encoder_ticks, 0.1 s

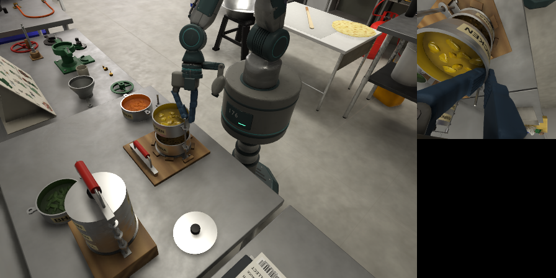R joints 9 12 135 53 24 -93, 472 7 157, 34 27 -90, -60 80 1, 3. Torso joints 219. Camera 922 469 707, -54 -45 -71, -67 74 5
2154,2183,3586,2646,2316,987,3,219

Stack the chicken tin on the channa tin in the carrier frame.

2153,2217,3600,2748,2284,877,0,219
